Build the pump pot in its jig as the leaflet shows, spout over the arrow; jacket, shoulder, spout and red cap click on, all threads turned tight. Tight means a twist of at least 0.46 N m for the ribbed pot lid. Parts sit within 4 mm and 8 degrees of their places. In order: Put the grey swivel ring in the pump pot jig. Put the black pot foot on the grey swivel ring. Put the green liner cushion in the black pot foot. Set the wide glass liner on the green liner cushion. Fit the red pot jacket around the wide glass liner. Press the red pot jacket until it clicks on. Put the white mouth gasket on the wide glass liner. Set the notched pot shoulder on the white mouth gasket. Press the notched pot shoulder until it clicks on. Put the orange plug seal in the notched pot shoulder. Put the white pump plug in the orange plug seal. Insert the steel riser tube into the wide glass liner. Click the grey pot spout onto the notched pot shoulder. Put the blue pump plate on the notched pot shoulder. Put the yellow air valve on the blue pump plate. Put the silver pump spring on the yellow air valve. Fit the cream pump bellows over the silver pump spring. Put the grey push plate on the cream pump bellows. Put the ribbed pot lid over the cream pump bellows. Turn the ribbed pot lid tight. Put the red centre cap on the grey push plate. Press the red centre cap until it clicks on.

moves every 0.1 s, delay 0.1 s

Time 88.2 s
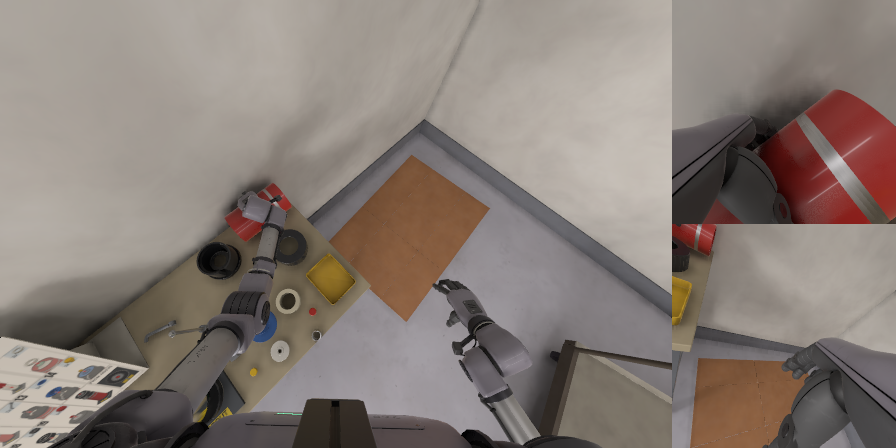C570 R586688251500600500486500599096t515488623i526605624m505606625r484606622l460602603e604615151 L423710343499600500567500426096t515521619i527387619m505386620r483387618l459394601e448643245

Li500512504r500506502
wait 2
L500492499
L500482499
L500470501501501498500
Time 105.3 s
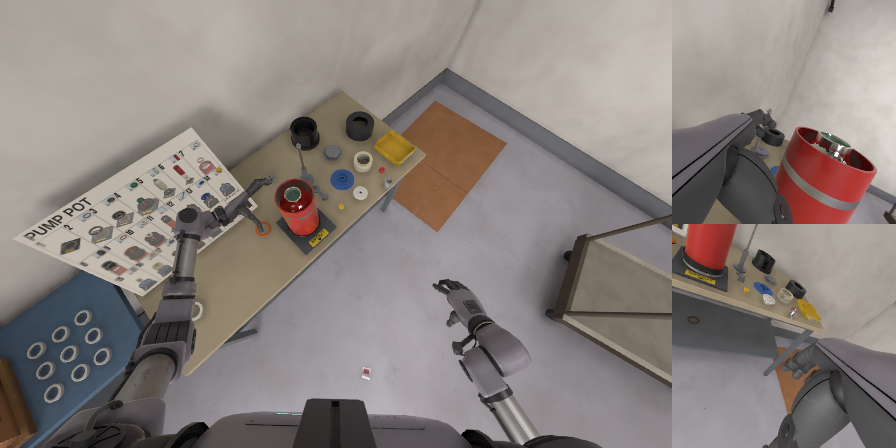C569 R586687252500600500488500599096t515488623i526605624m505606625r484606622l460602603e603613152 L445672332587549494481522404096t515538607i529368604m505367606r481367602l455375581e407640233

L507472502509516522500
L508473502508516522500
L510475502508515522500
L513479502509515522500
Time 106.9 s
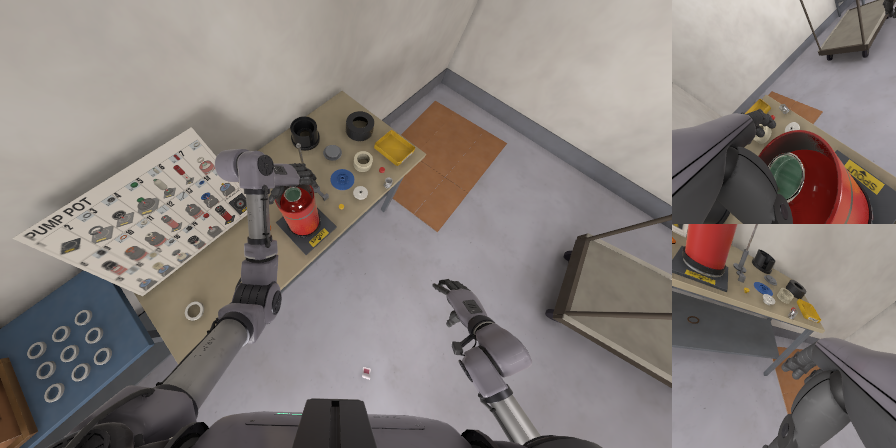C569 R586687252500600500488500599096t515488623i526605624m505606625r484606622l460602603e603613152 L465660336493600496412492453096t515538607i529368604m505367606r481367602l455375581e455638255

L500500500
L499503500
L500512500
L501520500501499501500
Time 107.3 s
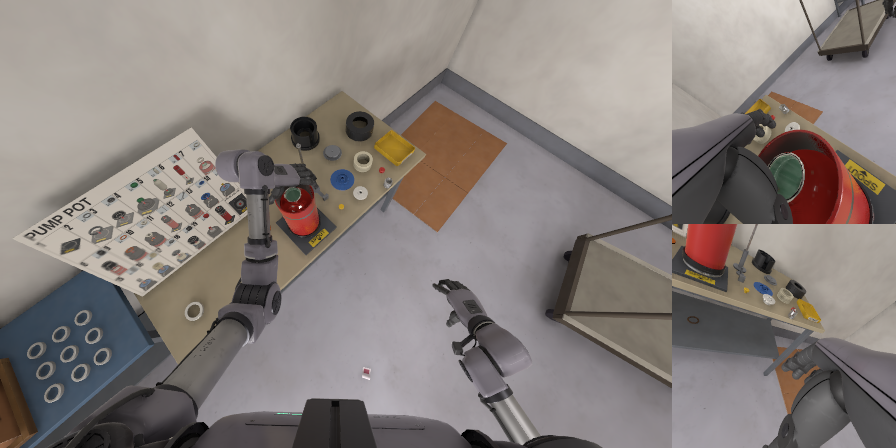C569 R586687253500600500488500599096t515488623i526605624m505606625r484606622l460602603e603613152 L465661336493600496412492453096t515538607i529368604m505367606r481367602l455375581e455638255

L500522500
L500519499500500500500
L499514499
L499511498
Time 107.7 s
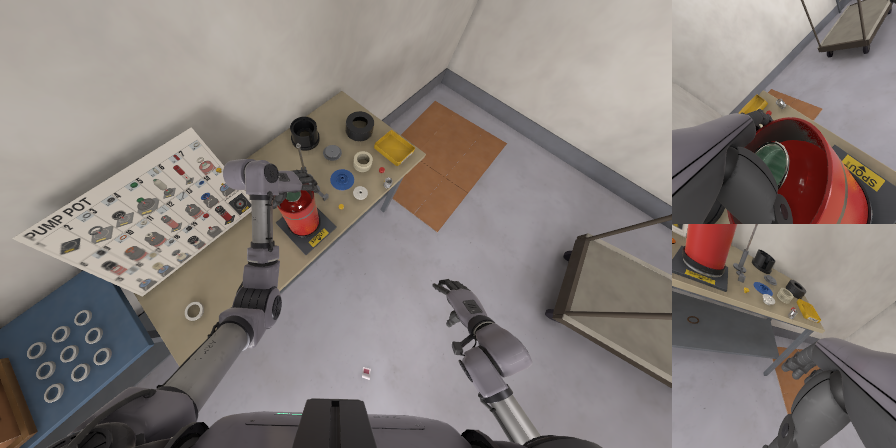C569 R586687253500600500488500599096t515488623i526605624m505606625r484606622l460602603e603613152 L465670336493600496412492452096t515538607i529368604m505367606r481367602l455375581e455639252

L499513496499500501500
L499515495
L499517494498500500500
L499518493i499504504
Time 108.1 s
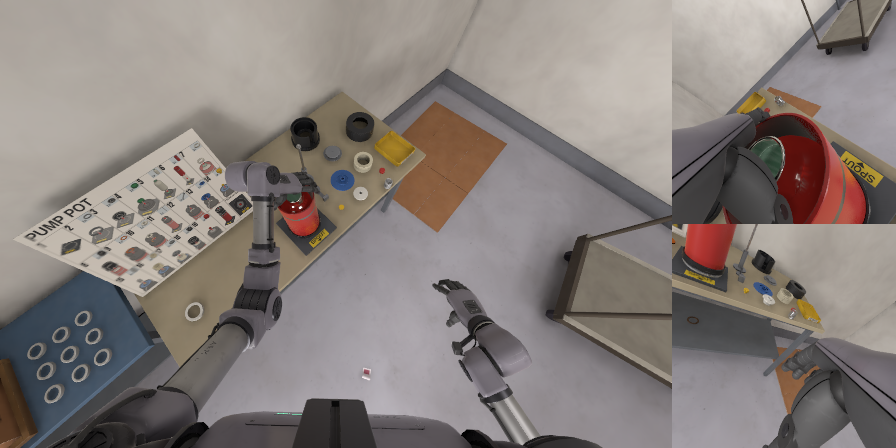C569 R583688254500600500487500599096t515488623i526605624m505606625r484606622l460602603e600615154 L461673336491600496413490452096t516538606i530364601m505367606r481367602l455375581e452641252

L499518493i499506506
Li499508507
Li499509508
Li499511509
Li499511510
Li499512511
L499516494i498513511
L500511495500500499500i498514512
L501505497i498515512
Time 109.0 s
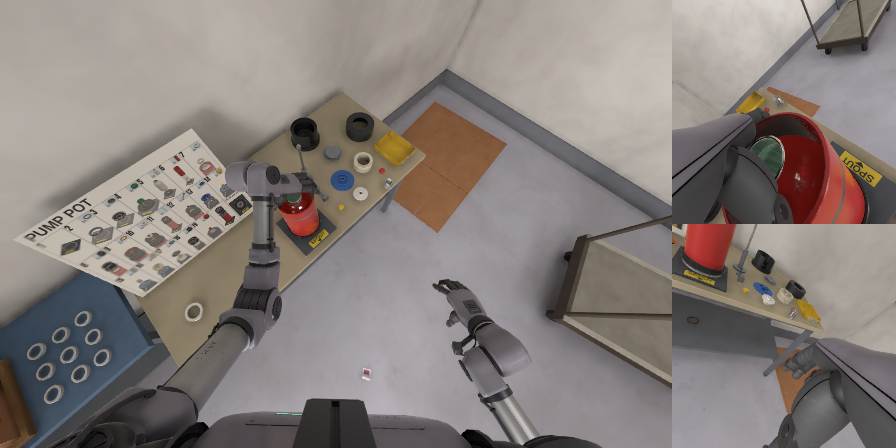C569 R583688254500600500487500599096t515488623i526605624m505606625r484606622l460602603e600615153 L461673336491600495413490452096t516538606i530363601m505367606r481367602l455375581e452641252

L502499499501500499500t499499500i498515511
L501490500i498515511
L501476500501500499500
L501464501
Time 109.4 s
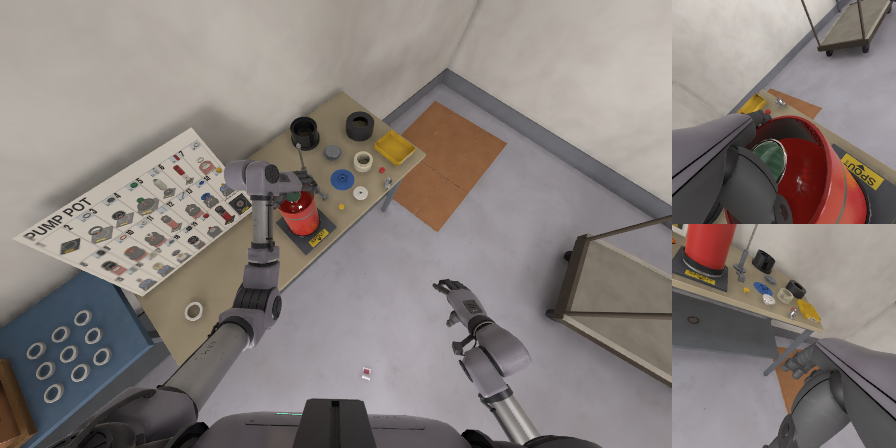C569 R583688254500600500487500599096t515488623i526605624m505606625r484606622l460602603e600614154 L461671336492600496413491452096t515538606i529370607m505367606r481367602l455375581e452640253

L500465500i500502501
L499473500t500501499i500499499
L500487500i501491494
Li501490493
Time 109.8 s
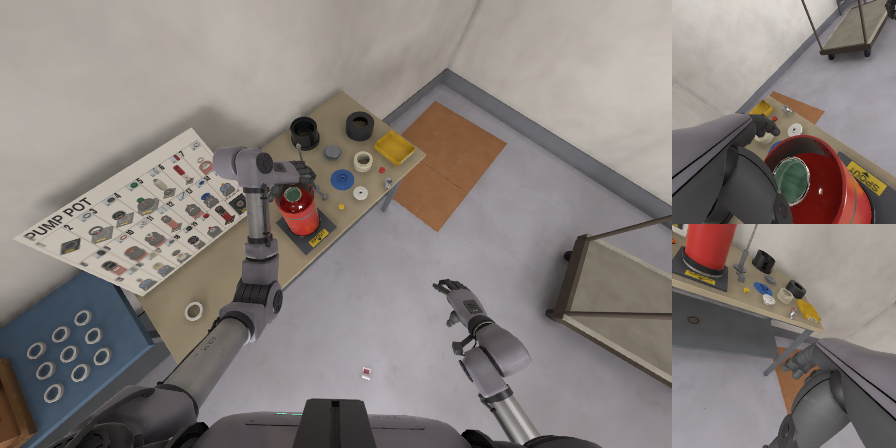C569 R583688254500600500487500599096t515488623i526605624m505606625r484606622l460602603e600614154 L461657336493600497413492452096t515536607i528379612m505367606r481367602l455375581e452638256

Li501492494
L500500500
hold
Lt500498502i500504504m500502502r500504503
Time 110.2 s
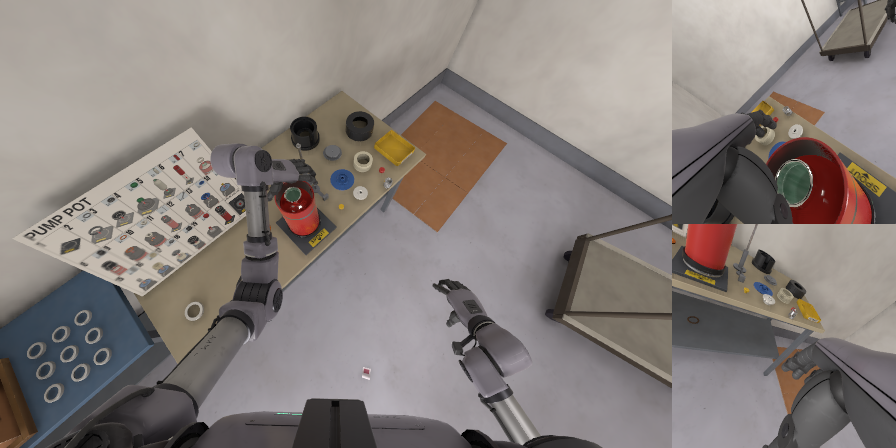C569 R586687253500600500488500599096t515488623i526605624m505606625r484606622l460602603e603613152 L466655336493600497412492452096t515537607i529368605m505367606r481367602l455375581e456637256

Lt500490509i499512512m500509509r503533512l502511512
Lt500483513i497522517m500515513r507575500l510547524
Lt500480513i498520514m500523517r507583473l517579504
Lt500484508i498515508m500519512r504558455l515574468
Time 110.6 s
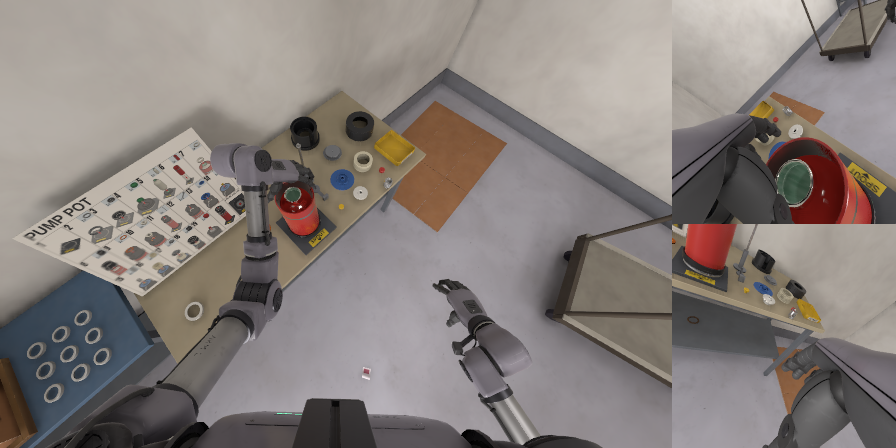C569 R586687253500600500488500599096t515488623i526605624m505606625r484606622l460602603e603613152 L466655336493600497412492452096t515525618i527383619m505377616r486421611l461403602e456636257

Li499508504r501522465l508542458
Lr500505483
Lr500501494l500501493
L498499498500499500500t500497501i499506501m500503500l500500495
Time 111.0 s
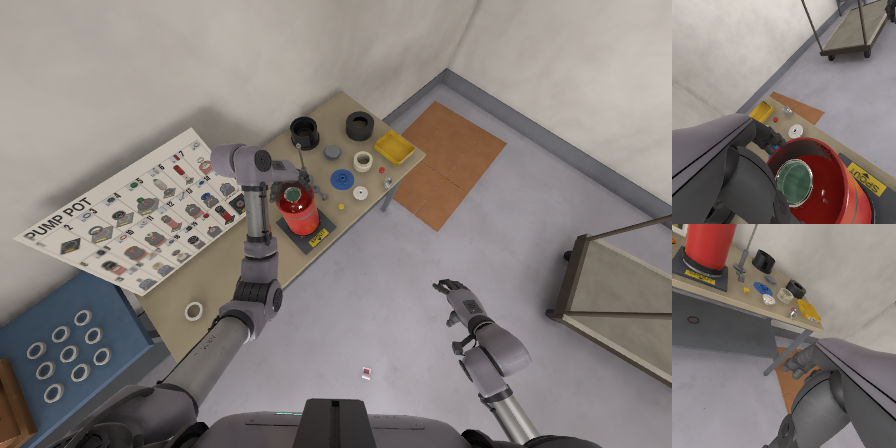C569 R586687253500600500488500599096t515488623i526605624m505606625r484606622l460602603e603613152 L466655336493600497412492452096t515512623i526394624m505393625r489460568l473463563e456636256

L490494492500495500500t500494501i499509501m500506500
L480487484501491500500t500491501i499511501m500509500
L470480476501486500500t500489501i499511500m500511500
L464477472500483500500t500489500i499511500m500511500
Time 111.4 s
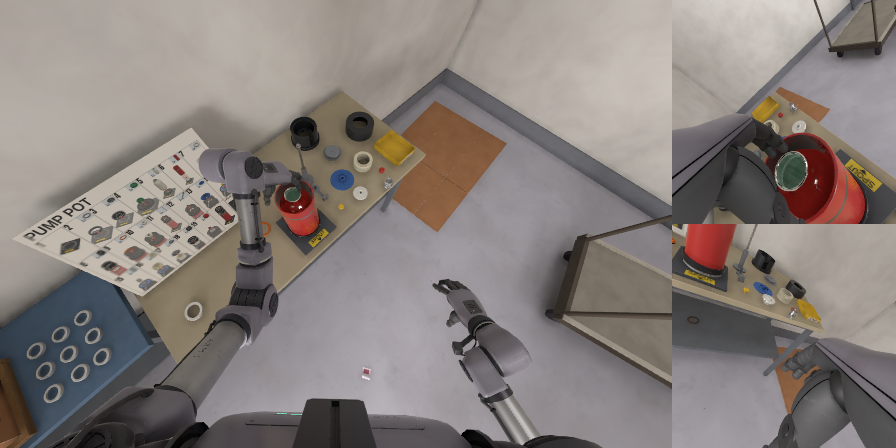C569 R586687253500600500488500599096t515488623i526605624m505606625r484606622l460602603e603613152 L460651331494600497417493444087t515504624i525405626m505401625r489460566l473463559e453639254

L462479470500482500500t500489500i499511500m500511500
L461484469501482500500t500489500i499511500m500511500
L462492470501482500500t500489500i499511500m500511500
L463501471500482499500t500489500i499511500m500511500
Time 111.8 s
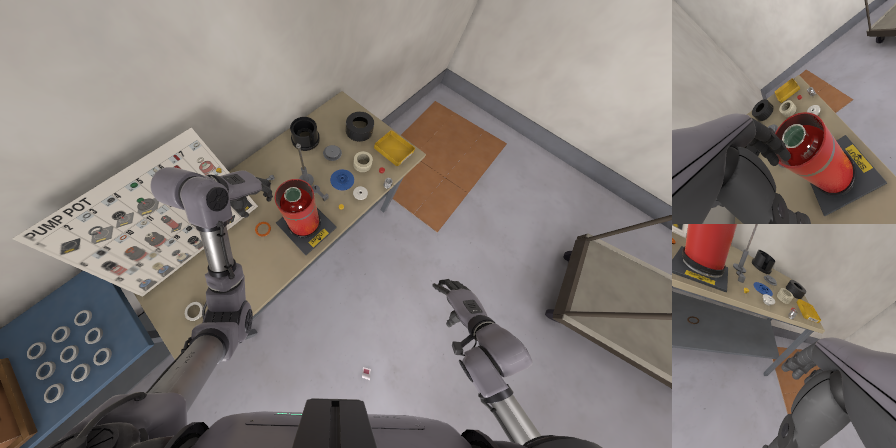C569 R586687252500600500488500599096t515488623i526605624m505606625r484606622l460602603e603613152 L443643319494600497435494424060t515491625i524419626m505414625r489460566l473463559e437644244

L463511471500482499500t500490500i499511500m500511500
L464519471500482500500t500490500m500512500
L465526472501482500500t500490500i499506500m500512500
L464531472501481500500t500491500i500504500m500505500
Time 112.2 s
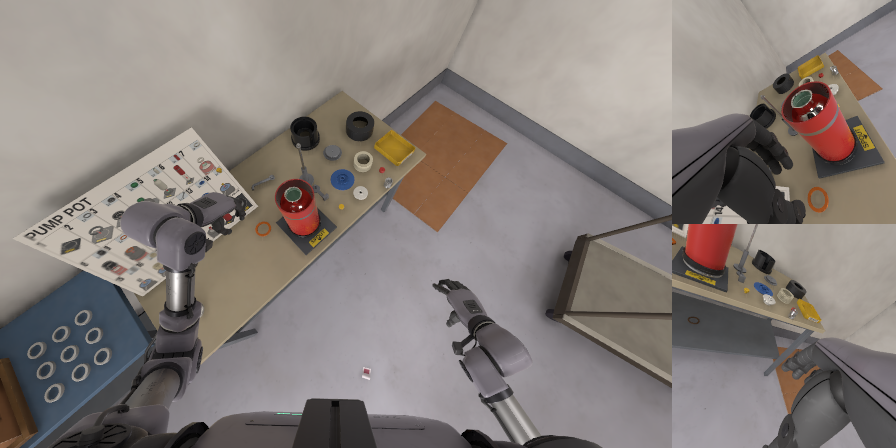C569 R583688254500600500487500599096t515488623i526605624m505606625r484606622l460602603e600614154 L424649307496600496459495409034t515479625i522431626m505429625r489460566l473463559e408645224

L463533471501481500500t500496500m500504500
L464532472501482499500i500502500
L465532473501482499500t500499500i500500499m500501500
L464533472501482500500m500501500
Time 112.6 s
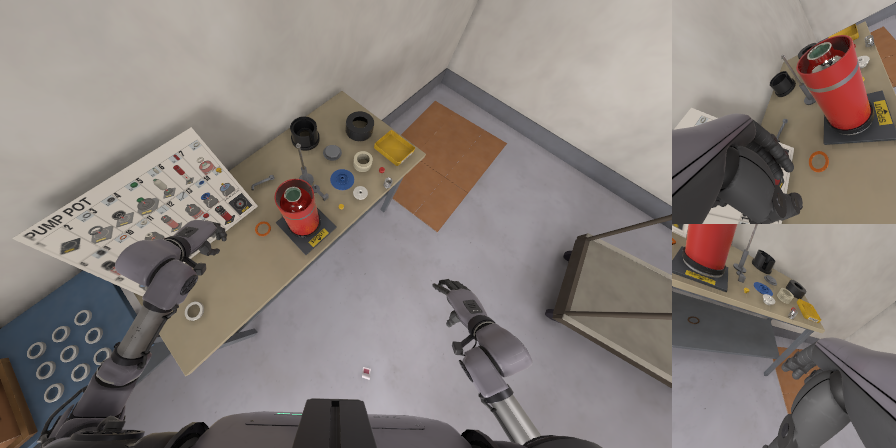C569 R586687253500600500488500599096t515488623i526605624m505606625r484606622l460602603e603613152 L412662295497600496484496401024t515473625i522435626m505434625r489460566l473463559e386628198

L465533471502482500500
L465533471502481500500i500500501
L465532472501481499500
L465533472501481499500
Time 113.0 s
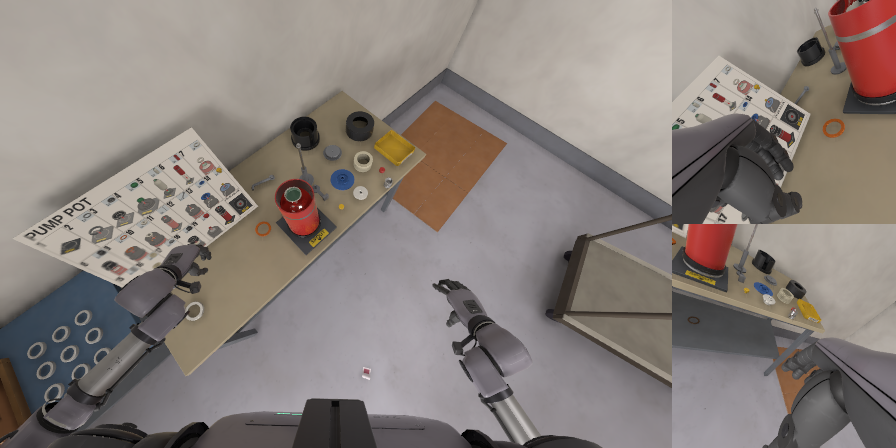C569 R586687253500600500488500599096t515488623i526605624m505606625r484606622l460602603e603613152 L397676283498600498511498401023t515472625i522434625m505435625r489460566l473463559e373607186

L465532472501482500500
L465533471501481500500
L464533471501481500500
L464533471501481500500
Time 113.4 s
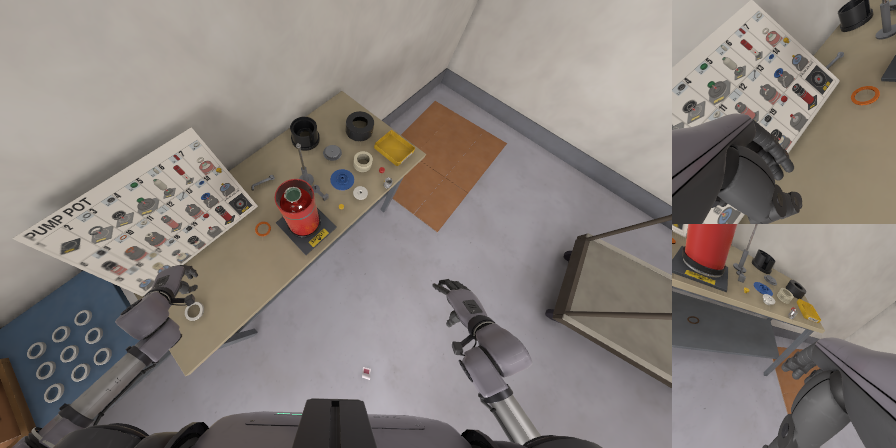C569 R586687253500600500488500599096t515488623i526605624m505606625r484606622l460602603e603613152 L381690271499600499538499407023t515472625i522434626m505435625r489460566l473463559e373603179

L465532472501482500500
L465533472501482500500
L467534474501483500500
L473534479500486500500
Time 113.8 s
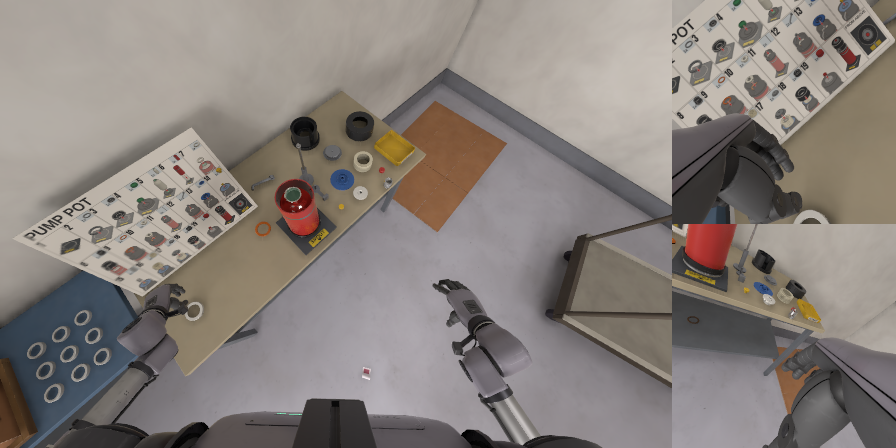C569 R586687253500600500488500599096t515488623i526605624m505606625r484606622l460602603e603613152 L366704259500600500561500421023t515472625i522434626m505435625r489460566l473463559e379608173

L486530489500492500500
L496524497
L500513500
L500503501500500501500
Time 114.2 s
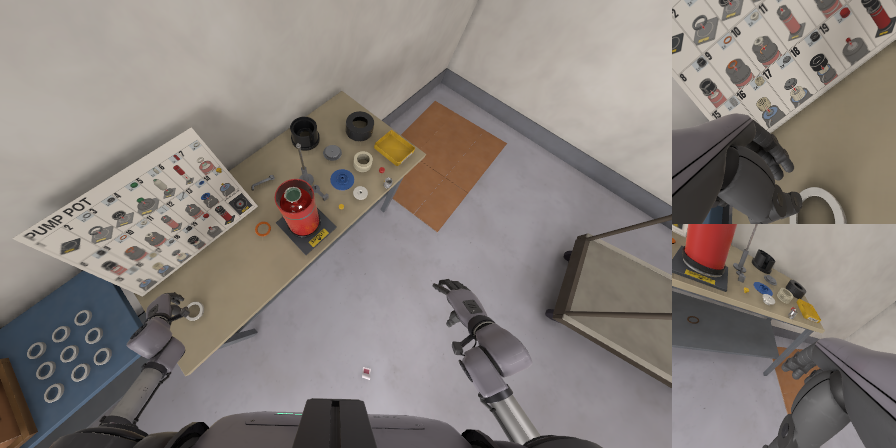C569 R586687253500600500488500599096t515488623i526605624m505606625r484606622l460602603e603613152 L361716255501600500569500427023t515472625i522434626m505435625r489460566l473463559e388618172

L499499500
hold
hold
hold
L500507500
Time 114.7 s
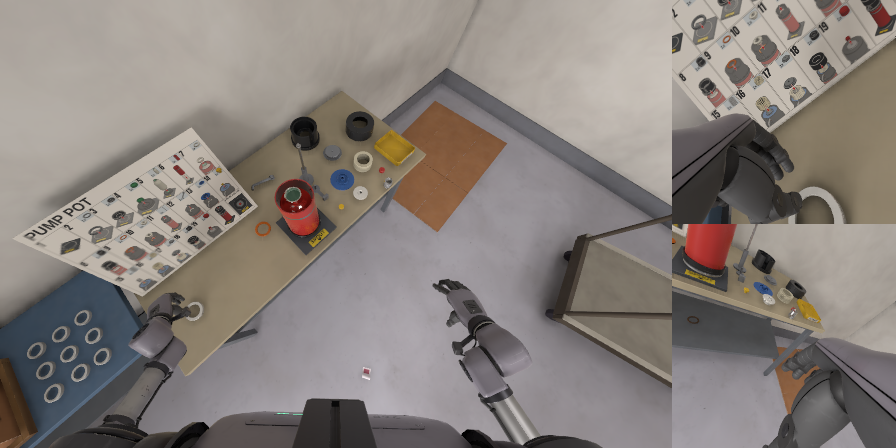C569 R586687253500600500488500599096t515488623i526605624m505606625r484606622l460602603e603613152 L361716255500600500569500427023t515472625i522434626m505435625r489460566l473463559e389619172

L500514500
L501517500
L501517500
L500516500
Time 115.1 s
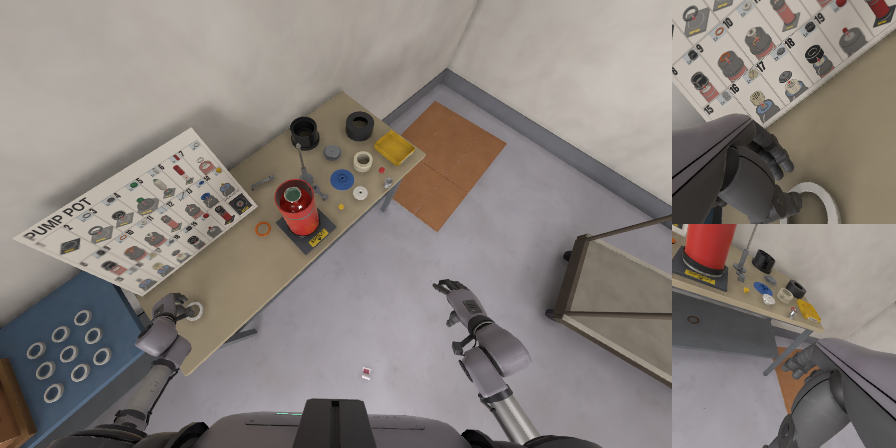C569 R586687252500600500488500599096t515488623i526605624m505606625r484606622l460602603e603613152 L361721255500600500568500427023t515472625i522434626m505435625r489460566l473463559e392624173

L500513500
L500507500
hold
hold
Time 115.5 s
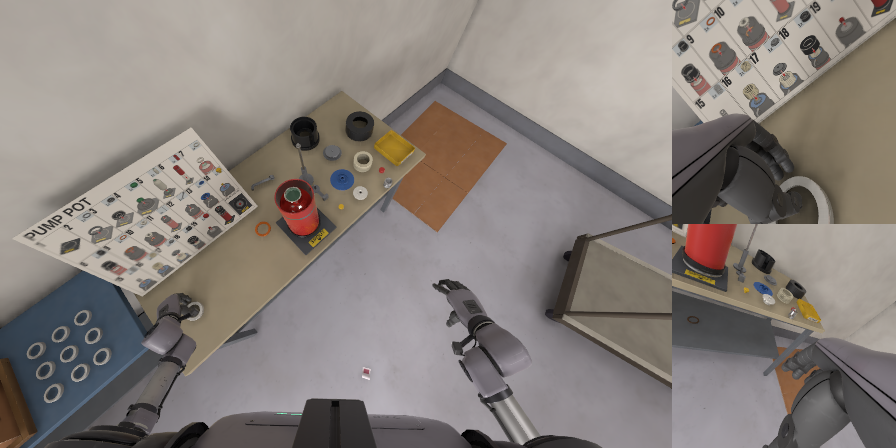C569 R586687252500600500488500599096t515488623i526605624m505606625r484606622l460602603e603613152 L361726255500600500568500427023t515472625i522434626m505435625r489460566l473463559e396628175

Lt500497500i500503500m500502500
Lt500494500i499507500m500505500
Lm500505500
Lt500494500i499507500m500506500
Lt500495500i499507500m500506500
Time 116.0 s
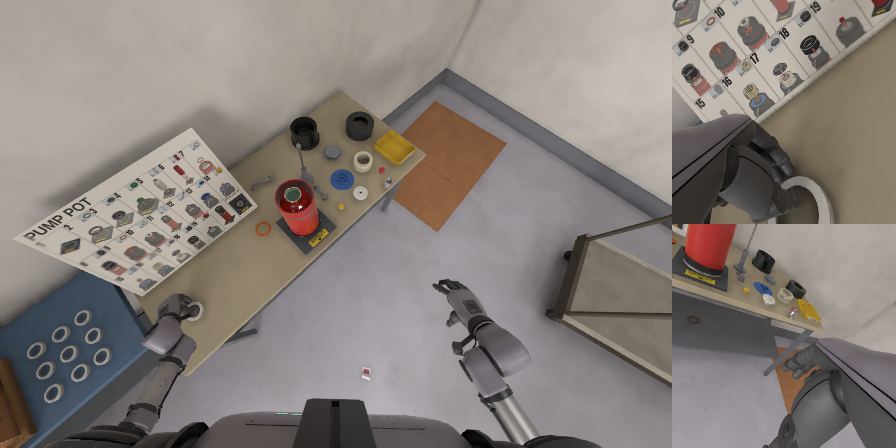C569 R586687253500600500488500599096t515488623i526605624m505606625r484606622l460602603e603613152 L361726255500600500569500427013t515468625i522440626m505439626r489460566l473463559e396628175

Lt500495500i499507500m500506500
Lm500506500
Lt500496498i500505498m500502499
Lt501490496i500506497m500503497r500500498l500500499
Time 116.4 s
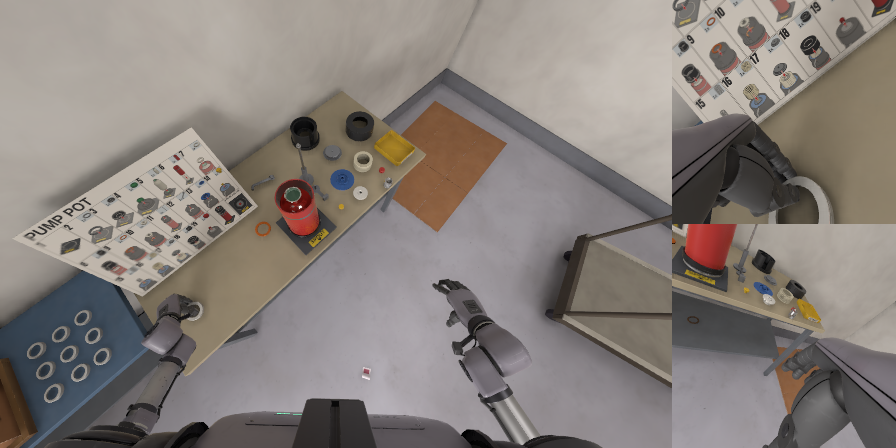C569 R586687253500600500488500599096t515488623i526605624m505606625r484606622l460602603e603613152 L361726255500600500569500427006t515465625i521445627m505444626r489460566l473463559e396628175

L500501499t501485495i499507497m500504497r500500497l500500497
Lt502484495i499507497m500505497
Li499508497r500500497
Lr500500497l500500498
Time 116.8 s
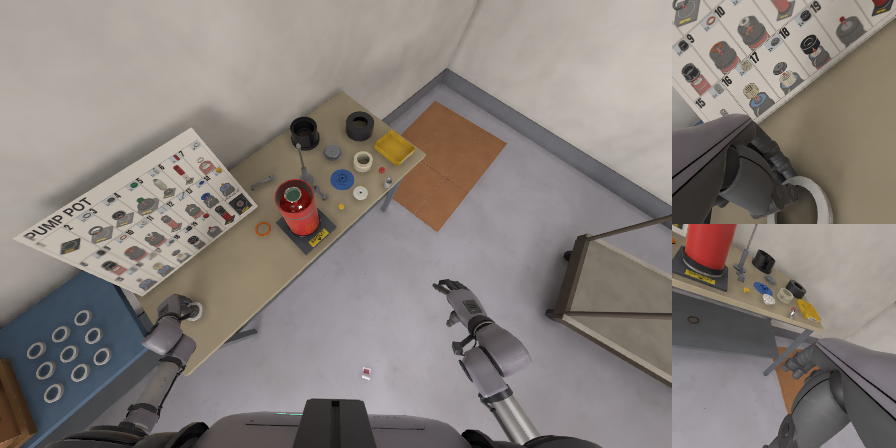C569 R586687252500600500488500599096t515488623i526605624m505606625r484606622l460602603e603613152 L361726255500600500569500427004t515464624i521445626m505444625r489460564l473463557e396628175

Li499509497l500500498
Lr500500497l500500498
Ll500499498
hold
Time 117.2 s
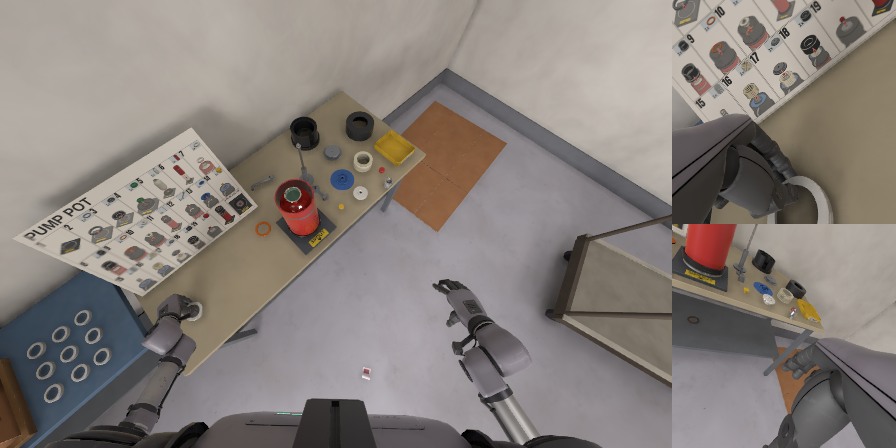C569 R586687252500600500488500599096t515488623i526605624m505606625r484606622l460602603e603613152 L361726255500600500569500427004t515464624i521445626m505444625r489460561l473463555e396628175

L500498500r500499497l500499498
L500490500
L501480501
L505470505500503500500r500499499l500499499
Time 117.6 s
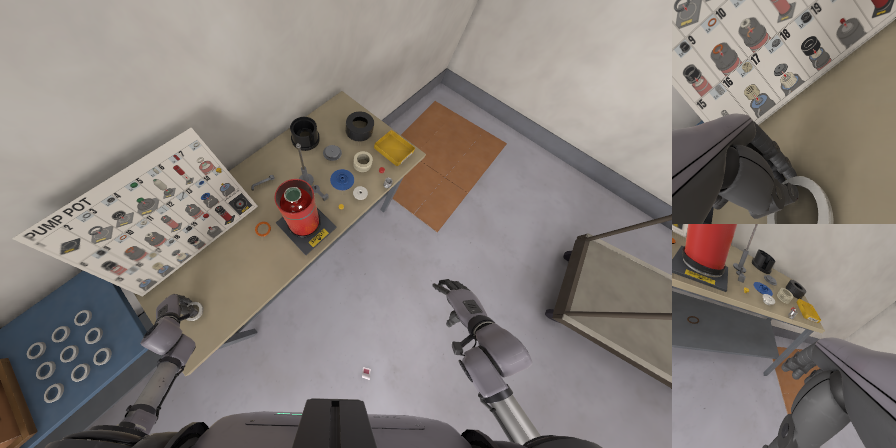C569 R586687253500600500488500599096t515488623i526605624m505606625r484606622l460602603e603613152 L361724255500600500569500427004t515464624i521445626m505444625r488459557l473461552e395627174

L512464510500507499500
L524464519500512499500
L533467526500516500500
L538469529500518500500
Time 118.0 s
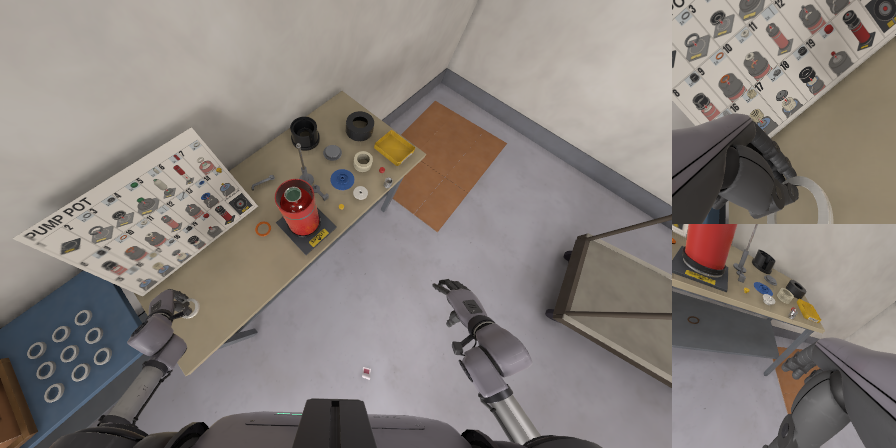C569 R586687252500600500488500599096t515488623i526605624m505606625r484606622l460602603e603613152 L366710259500600500561500421004t515464624i521445626m505444625r488458556l472461552e387617172

L538469529500518500500
L537468530500519500500
L537469530500519500500
L538469530500519499500
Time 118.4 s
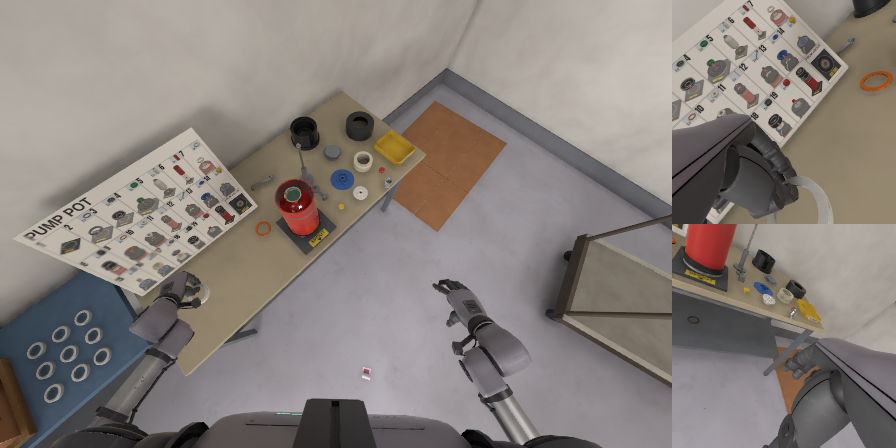C569 R586687252500600500488500599096t515488623i526605624m505606625r484606622l460602603e603613152 L383697271499600500538500407004t515464624i521445626m505444625r488458556l472461552e384615174

L538469529500519499500
L537470529500518500500
L538469530500519500500
L538469530500519500500
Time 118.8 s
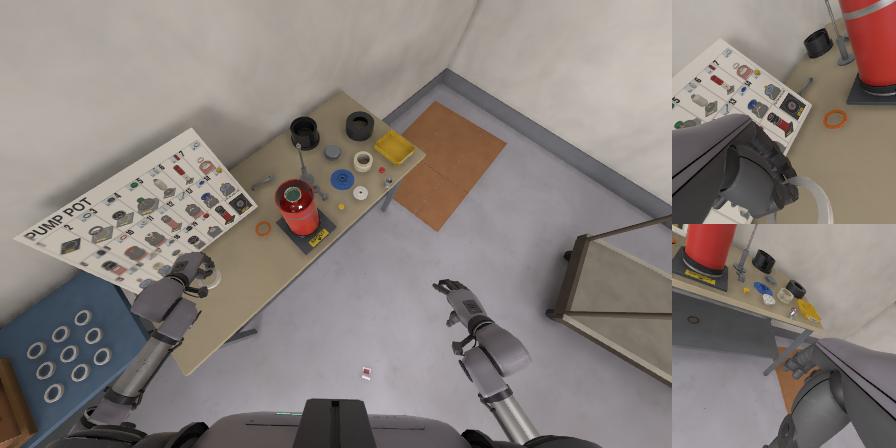C569 R586687252500600500488500599096t515488623i526605624m505606625r484606622l460602603e603613152 L399684284500600500511500401004t515464624i521445626m505444625r488458556l472461552e385621180

L538468530500519500500
L538468530500519499500
L538469529500519499500
L537469529500519500500
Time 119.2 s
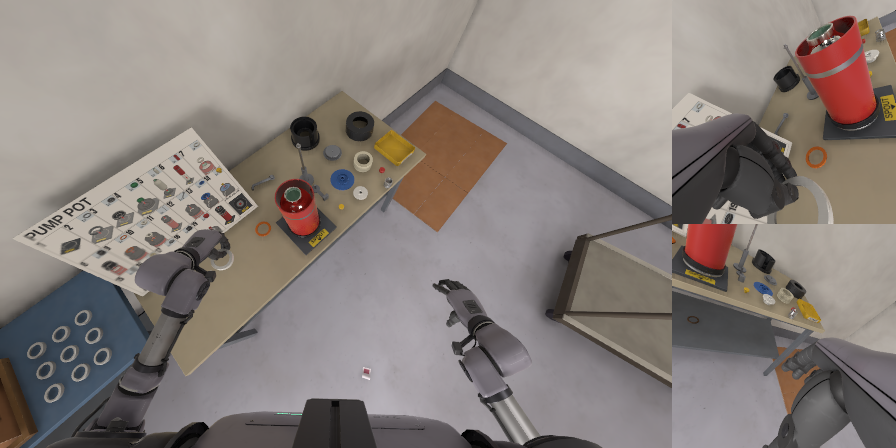C569 R586687252500600500488500599096t515488623i526605624m505606625r484606622l460602603e603613152 L415670296500600500483501401004t515464624i521445626m505444625r488458556l472460552e395634193

L538469530500519500500
L537470530500518500500
L538470530500518500500
L539474531500518500500
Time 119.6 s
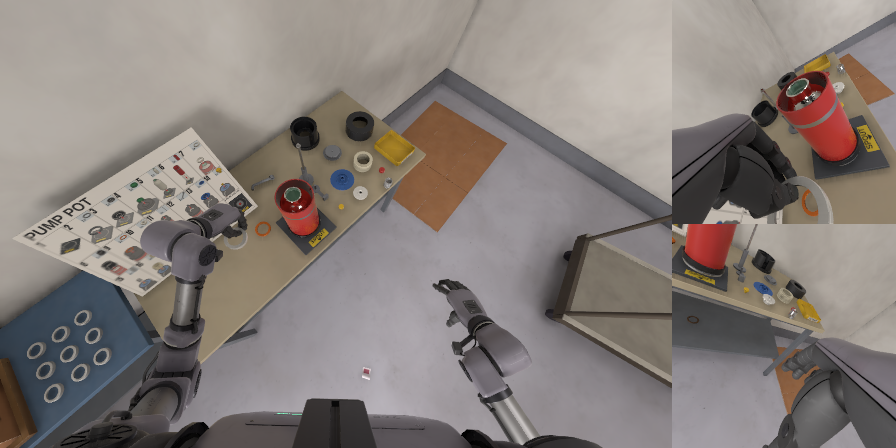C569 R586687252500600500488500599096t515488623i526605624m505606625r484606622l460602603e602613152 L432657309500600501457501410004t515464624i521445626m505444625r488458556l472460552e414646216

L540478532499519500500
L540484532499519500500
L542488532500519500500
L544494533500518500500
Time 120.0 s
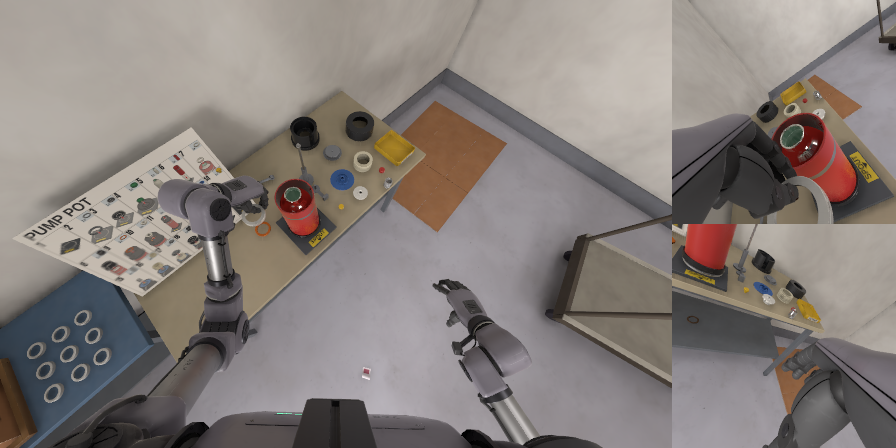C569 R586687253500600500488500599096t515488623i526605624m505606625r484606622l460602603e602613152 L449647322501600500433500425004t515464624i521445626m505444625r488458556l472460552e438645241

L544498533500518500500
L540503532501516500500
L536508528501515500500
L522516517500509500500
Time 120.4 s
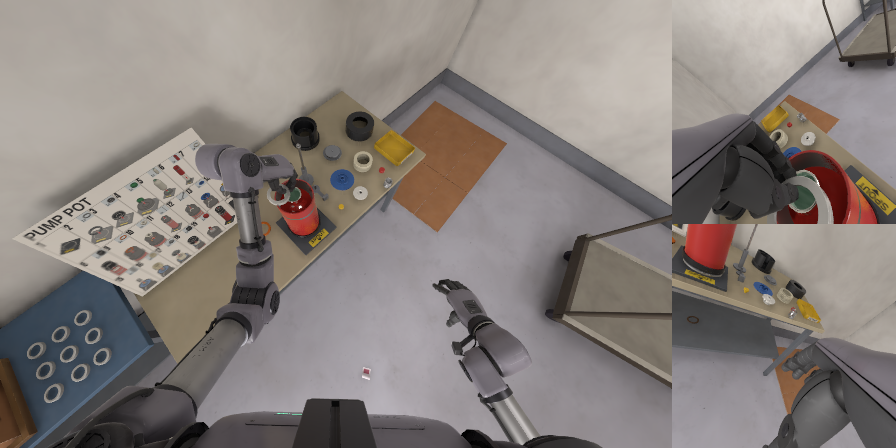C569 R586687253500600500488500599096t515488623i526605624m505606625r484606622l460602603e602613152 L468646336501600500416500446004t515464624i521445626m505444625r488458556l472460552e456637256

L508521506
L500516500
hold
Lt503486495i499510496m500505498r500499499l500499499
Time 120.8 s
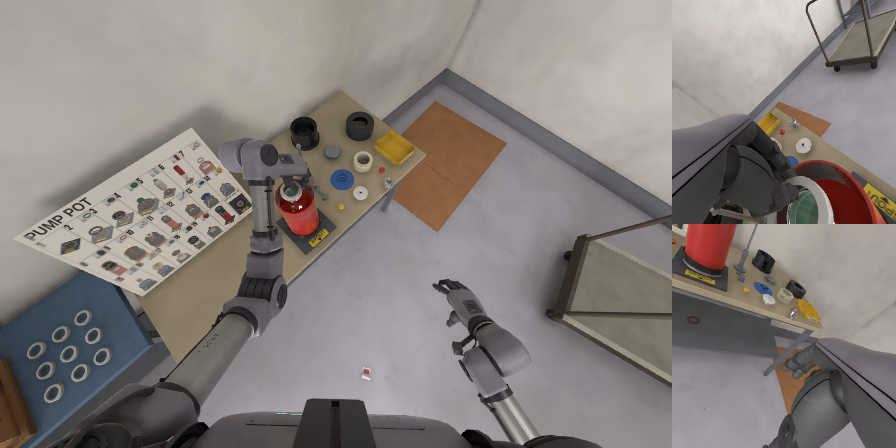C569 R586687252500600500488500599096t515488623i526605624m505606625r484606622l460602603e603613152 L473653340500600499412500453004t515464624i521445626m505444625r488458556l472460552e459635258

L499500500501500500500
hold
hold
hold
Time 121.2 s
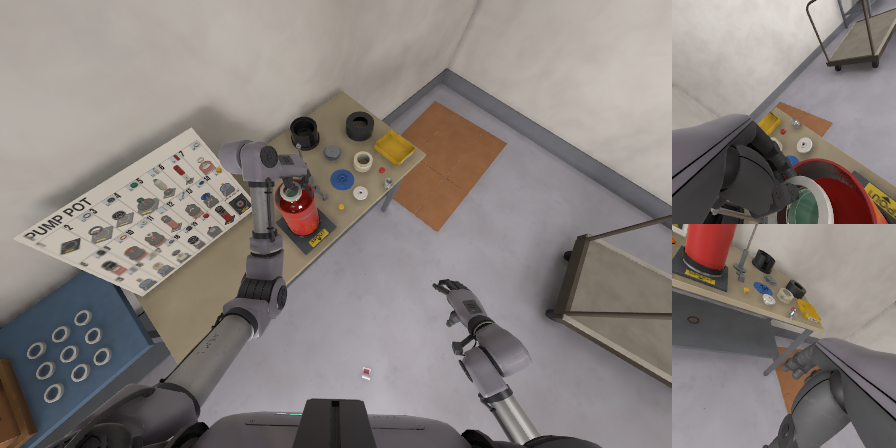C569 R586687252500600500488500599096t515488623i526605624m505606625r484606622l460602603e603613152 L473653340501600500412501453004t516464624i521446626m505445625r488457555l472460551e459635258

L501502500
L501504500499500499500
L501506500499500498500
L501506500
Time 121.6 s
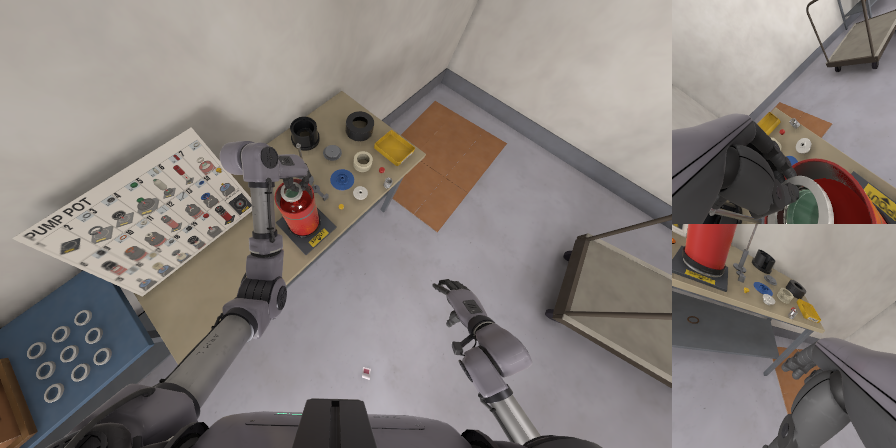C569 R586687252500600500488500599096t515488623i526605624m505606625r484606622l460602603e603613152 L474654340502600500412501453004t516464624i521446626m505445625r488457555l472460551e459635258

L501506500
L501506500
L500506500
L500506500
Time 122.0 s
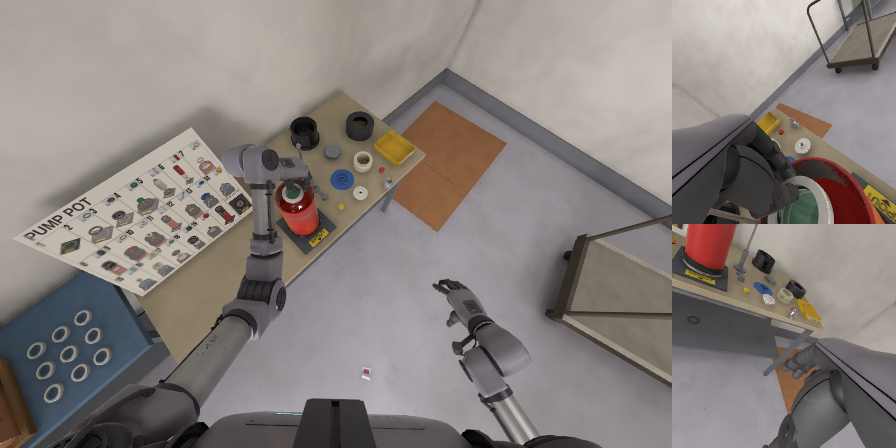C569 R586687253500600500488500599096t515488623i526605624m505606625r484606622l460602603e603613152 L474657340502600500412502453004t516464624i521446626m505445625r488457555l472460551e458636257

L500505500
L500505500
L500500500
hold
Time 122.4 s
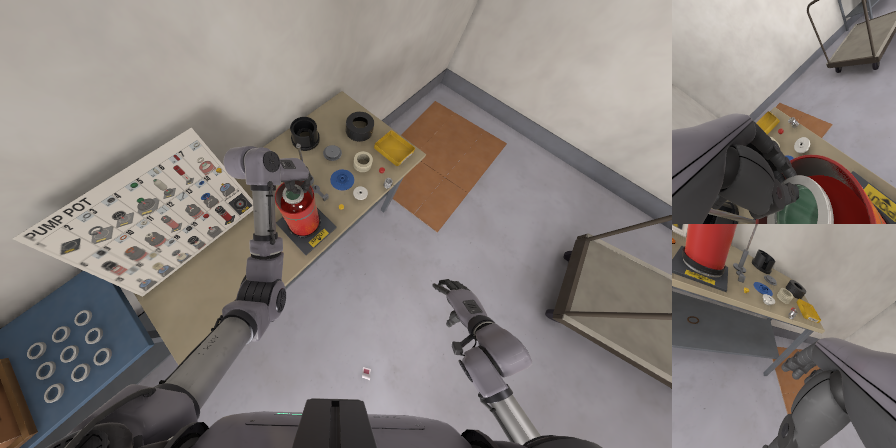C569 R583688254500600500487500599096t515488623i526605624m505606625r484606622l460602603e600615154 L470660341502600500412502452003t516464624i521446626m505445625r488457555l472460551e455637257

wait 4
Lt501489497i499507498m500503499
Lt500496499i500502499m500501499
Lt500501500i500500499m500499500
Li500499500
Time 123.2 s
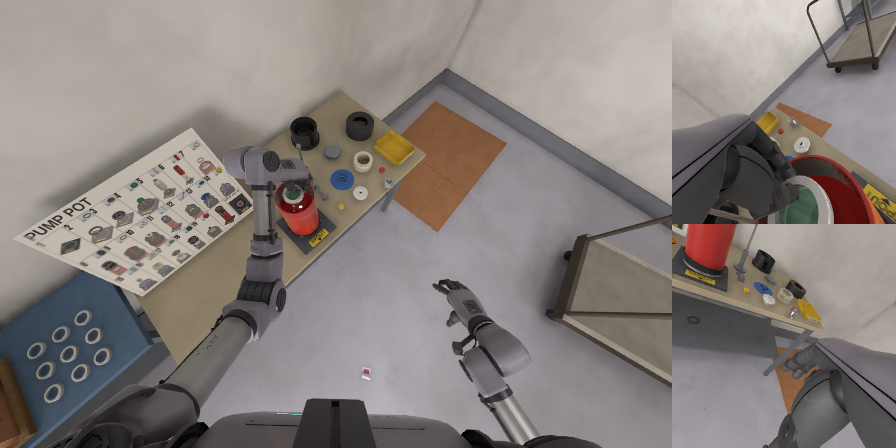C569 R586687253500600500488500599096t515488623i526605624m505606625r484606622l460602603e603613152 L474658340502600500412502453004t515464625i521445626m505444625r488457555l472460551e458636257

Lt500501500i500499500m500499500
Li500499500m500499500
Lt500503500i500497500m500497500
Lt500507500i501493500m500494500r500501503l500501502
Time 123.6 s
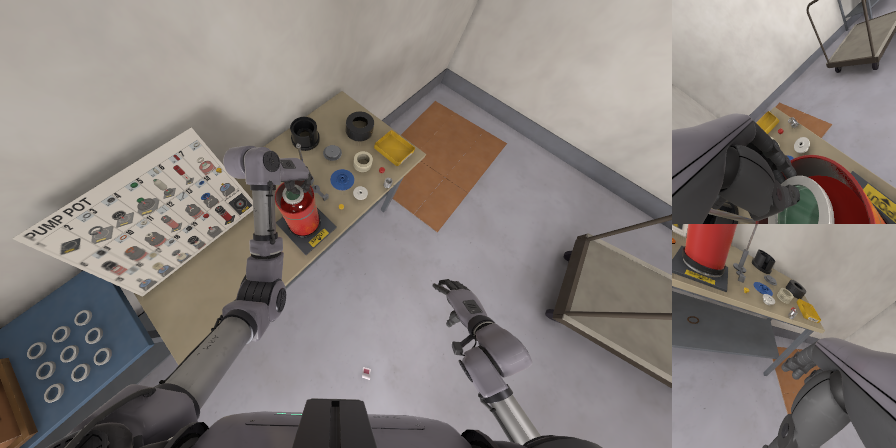C569 R586687253500600500488500599096t515488623i526605624m505606625r484606622l460602603e603613152 L474658340502600500412502453008t515466625i521444626m505443625r488457555l472460551e458636257

Li501493500r500502506l501502505
Lt500503499r500502508l501502506
Lt500499499r500502506l500502506
Lt500498500r500501505l500501504
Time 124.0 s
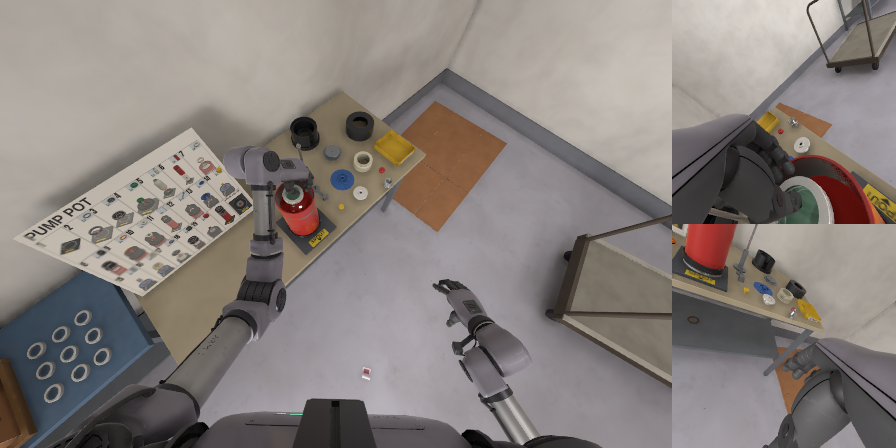C569 R586687252500600500488500599096t515488623i526605624m505606625r484606622l460602603e603613152 L474658340502600500412502453020t515472625i522437626m505437625r489459561l473462555e458636257

L500498500
L500492500
L500485500l500500501
L500481500
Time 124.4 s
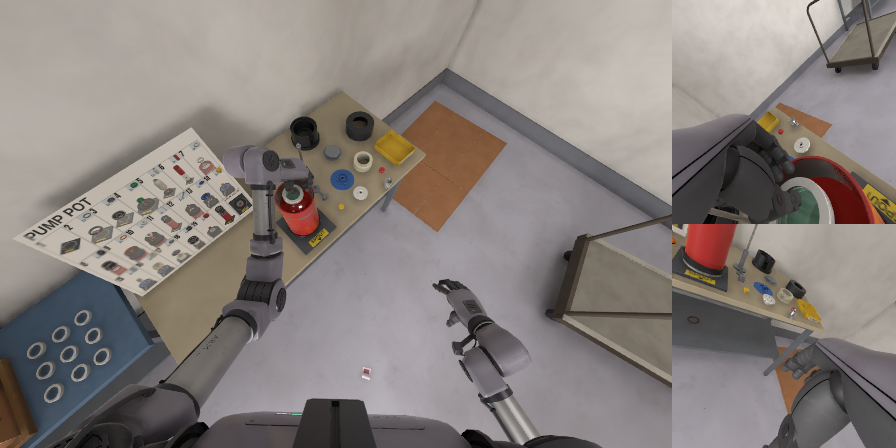C569 R586687252500600500488500599096t515488623i526605624m505606625r484606622l460602603e603613152 L474657340502600500412502453019t515470624i522436626m505437625r489460566l473463559e458636257

L500482500
L500489500
hold
hold
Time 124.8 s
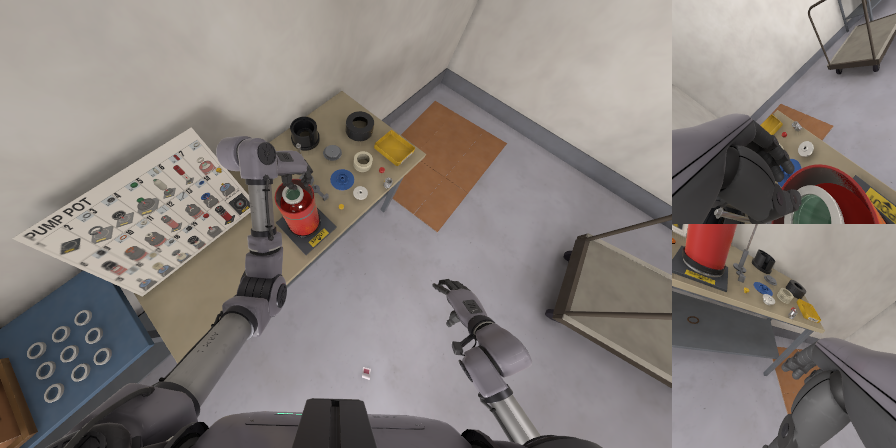C569 R586687253500600500488500599096t515488623i526605624m505606625r484606622l460602603e603613152 L474650340502600500412502453018t515470624i522436626m505437625r489460566l473463560e459634259

hold
B505499496
B514498489
B524496481
B534494474
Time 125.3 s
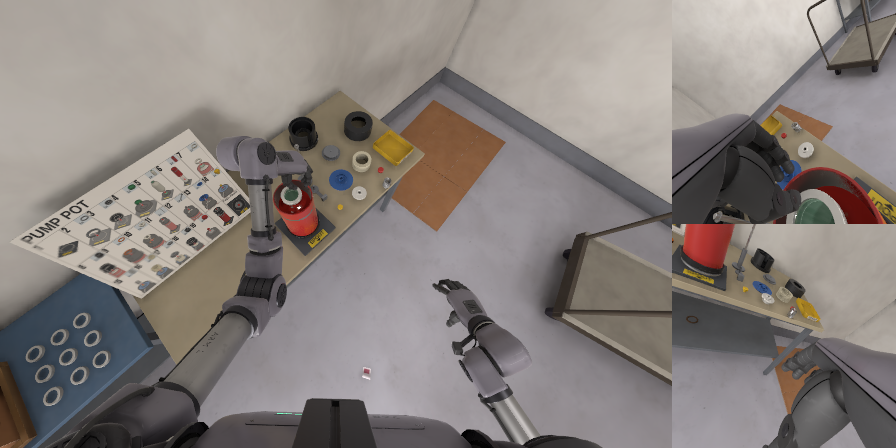C570 R585688253500600500487500599096t515488623i526605624m505606625r484606622l460602603e603615153 L473652340502600499412502452018t515470624i522436626m505437625r489460566l473463560e458636259

B543492468
B550491462
B556489457
B562488452
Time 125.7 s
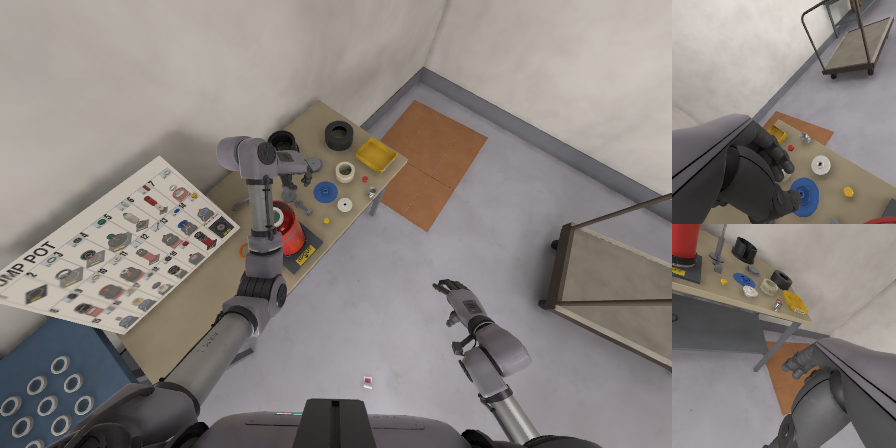C569 R589689255500600500488500599096t515488623i526605624m505606625r484606622l460602603e606615155 L477652342502600500412502453018t515470624i522436626m505437625r489460566l473463560e461636261

L501499502500500499500 B565487450
B566487448
B569486446
B568486447
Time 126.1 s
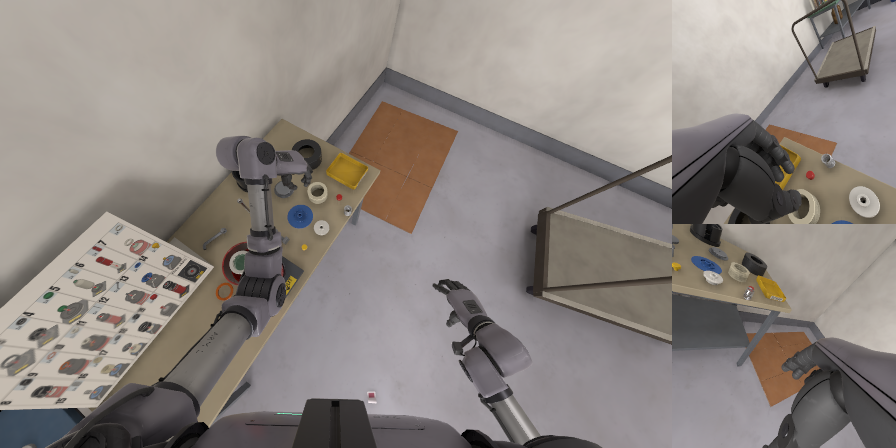C570 R585686251500600500489500599096t515488623i526605624m505606625r484606622l460602603e601612151 L474649340503600499411502454018t515470624i522436626m505437625r489460566l473463560e458633259

B566487449
B560488453
B556489456
B549491462
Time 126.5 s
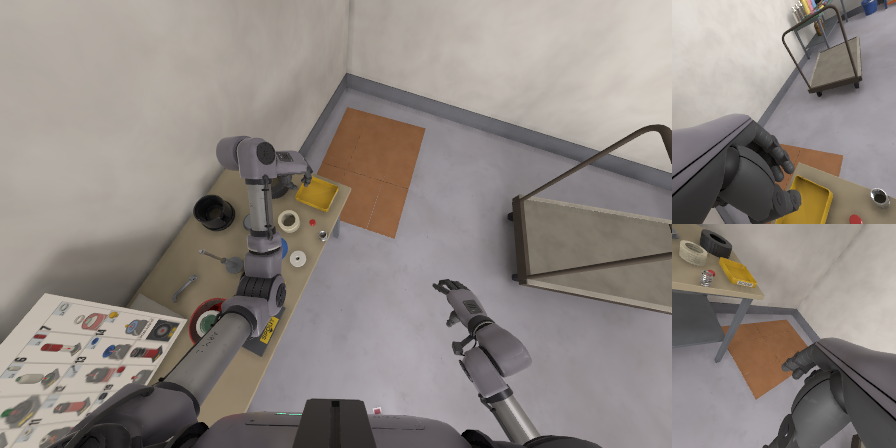C569 R586688254500600500490500599096t515488623i526605624m505606625r484606622l460602603e601614153 L475651343503600499411502454018t515470624i522436626m505437625r489460566l473463560e458635262

B541492468
B533494474
B524496482
B514498489
